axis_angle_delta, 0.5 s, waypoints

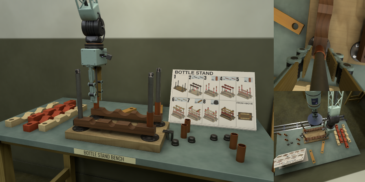R 825 45 144, 0 0 -100, -100 0 0, 39. Base. Camera -90 -447 412, 93 28 -23, 29 -96 0

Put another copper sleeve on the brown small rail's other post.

position: 0.0 0.0 1.9; gripper: 4.3
base: 0.0 0.0 0.0
